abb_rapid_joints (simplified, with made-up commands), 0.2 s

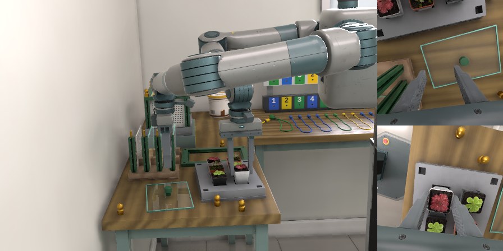R joints 89 -6 -110 108 -98 72 14, 392 138 73, 0 -1 -100, 98 20 0, 48. L joints 85 27 -99 93 -95 79 -106, 632 120 99, 1 0 -100, -14 99 0, 60. Torso joints 781. Base. Camera 334 1522 586, 15 -96 -25, -99 -14 -5
T_ROB_R: MoveAbsJ [88.9,-6.2,-110.1,107.7,-97.5,71.8,13.5], v10, fine, tool0;
T_ROB_R: g_MoveTo 47.8;
T_ROB_L: MoveAbsJ [85.4,27.3,-99.0,92.9,-95.5,79.1,-105.6], v10, fine, tool0;
T_ROB_L: g_MoveTo 59.8;
Set_torso [780.8];
Set_base [0.0,0.0,0.0];

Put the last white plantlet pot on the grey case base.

T_ROB_R: MoveAbsJ [87.7,-6.6,-111.4,107.0,-99.3,71.3,13.6], v80, fine, tool0;
T_ROB_R: g_MoveTo 46.8;
